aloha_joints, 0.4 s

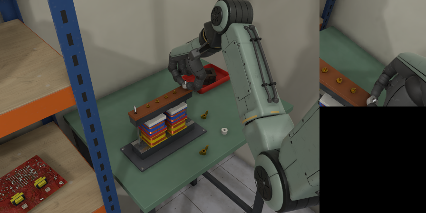R joints 16 15 110 16 -91 -22, 623 -77 951, 0 0 -100, 98 20 0, 4, tips 23 39 128, 25 71 130, 8 54 76, -14 51 67. Torso joints 684. Base. Camera 2 288 1440, 72 -33 -61, -45 -89 -6
[0.275, 0.261, 1.923, 0.277, -1.590, -0.384, 0.03, 0.023, 0.039, 0.128, 0.025, 0.071, 0.130, 0.008, 0.054, 0.076, -0.014, 0.051, 0.067, 0.684, 0.000, 0.000, 0.000]

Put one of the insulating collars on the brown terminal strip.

[0.275, 0.258, 1.919, 0.277, -1.583, -0.386, 0.06, 0.022, 0.037, 0.128, 0.025, 0.072, 0.130, 0.008, 0.054, 0.076, -0.014, 0.051, 0.067, 0.684, 0.000, 0.000, 0.000]
